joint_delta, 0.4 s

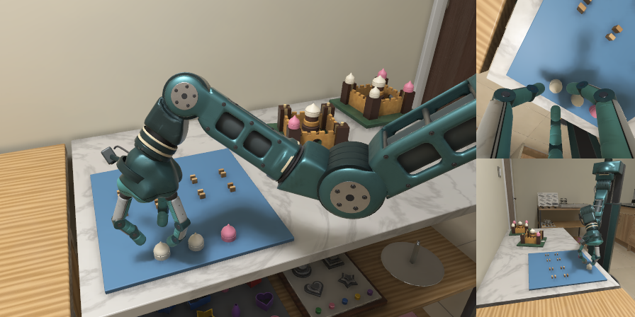R joints -8 39 81 26 -89 144, 609 120 63, 0 0 -100, -64 -77 0, 43, tips 0 -30 152, 26 15 152, -26 15 152. Torso joints 550. Base. Camera 283 528 514, 34 -78 -52, -92 -40 0

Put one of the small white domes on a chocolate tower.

R500481476501539482493t500502500i498499500m502499500
